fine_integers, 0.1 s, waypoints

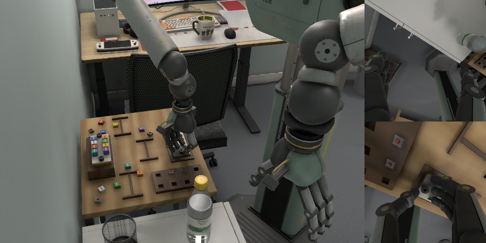R 354 -141 859, 0 -1 -100, 11 -99 1, 20, tips 0 -20 145, 23 18 146, 0 18 147, -23 18 146. L 484 309 1095, 0 0 -100, 0 -100 0, 126, tips 0 76 145, 23 -74 147, 0 -74 147, -23 -74 147. Camera 935 525 1629, -53 -60 -60, -76 65 1
35448,-14072,85897,31304,1733,6,2038,0,-1990,14491,2303,1771,14637,0,1818,14652,-2303,1789,14626,48414,30905,109461,31406,0,-29,12610,0,7572,14487,2303,-7407,14654,0,-7407,14654,-2303,-7407,14654

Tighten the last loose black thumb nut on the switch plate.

35565,-14110,85782,28113,13849,-29,1946,0,-1920,14483,2303,1666,14635,0,1881,14738,-2303,1767,14631,48440,30873,109458,31402,58,-29,12610,0,7572,14487,2303,-7407,14654,0,-7407,14654,-2303,-7407,14654
